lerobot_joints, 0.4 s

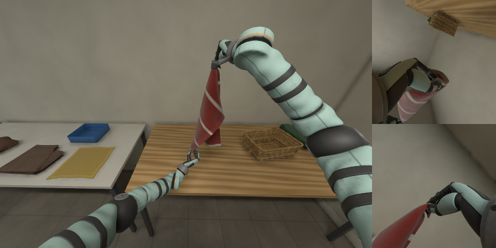R joints 85 42 -32 89 49 -82 68, 633 -125 688, 76 8 -64, 64 7 77, 0, tips 14 32 105, 19 43 106, 3 36 104. L joints 56 3 -76 28 -99 -59 95, 642 -43 232, 92 -2 40, 3 100 -3, 0, tips 12 -31 105, 18 -40 105, 4 -40 106. Torso joints 377. Base. Head 0 30. Camera 96 -1 733, 86 0 -52, 0 -100 0
{"right_j1.pos": 85.0, "right_j2.pos": 42.3, "right_j3.pos": -31.7, "right_j4.pos": 89.4, "right_j5.pos": 48.5, "right_j6.pos": -81.5, "right_j7.pos": 67.8, "right_grip.pos": 0, "right_thumb_x.pos": 13.7, "right_thumb_y.pos": 32.2, "right_thumb_z.pos": 105.1, "right_index_x.pos": 18.6, "right_index_y.pos": 43.1, "right_index_z.pos": 105.8, "right_middle_x.pos": 3.3, "right_middle_y.pos": 36.1, "right_middle_z.pos": 103.8, "left_j1.pos": 56.4, "left_j2.pos": 3.4, "left_j3.pos": -76.0, "left_j4.pos": 28.5, "left_j5.pos": -98.8, "left_j6.pos": -59.1, "left_j7.pos": 95.2, "left_grip.pos": 0, "left_thumb_x.pos": 11.8, "left_thumb_y.pos": -31.0, "left_thumb_z.pos": 104.8, "left_index_x.pos": 18.3, "left_index_y.pos": -39.7, "left_index_z.pos": 104.7, "left_middle_x.pos": 3.6, "left_middle_y.pos": -40.3, "left_middle_z.pos": 105.6, "t1.pos": 377.4, "forward.pos": 0.0, "left.pos": 0.0, "turn_left.pos": 0.0, "pan.pos": -0.1, "tilt.pos": 29.9}

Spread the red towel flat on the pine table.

{"right_j1.pos": 82.0, "right_j2.pos": 44.4, "right_j3.pos": -30.9, "right_j4.pos": 91.3, "right_j5.pos": 49.3, "right_j6.pos": -80.4, "right_j7.pos": 67.2, "right_grip.pos": 0, "right_thumb_x.pos": 18.0, "right_thumb_y.pos": 69.3, "right_thumb_z.pos": 82.6, "right_index_x.pos": 13.4, "right_index_y.pos": 15.9, "right_index_z.pos": 89.7, "right_middle_x.pos": 5.1, "right_middle_y.pos": 27.6, "right_middle_z.pos": 98.1, "left_j1.pos": 55.5, "left_j2.pos": 16.1, "left_j3.pos": -76.0, "left_j4.pos": 46.4, "left_j5.pos": -97.7, "left_j6.pos": -54.7, "left_j7.pos": 102.5, "left_grip.pos": 0, "left_thumb_x.pos": 17.6, "left_thumb_y.pos": -67.9, "left_thumb_z.pos": 83.4, "left_index_x.pos": 13.7, "left_index_y.pos": -15.7, "left_index_z.pos": 90.0, "left_middle_x.pos": 4.2, "left_middle_y.pos": -27.0, "left_middle_z.pos": 97.2, "t1.pos": 377.4, "forward.pos": -0.1, "left.pos": 0.2, "turn_left.pos": 0.0, "pan.pos": -0.1, "tilt.pos": 30.1}
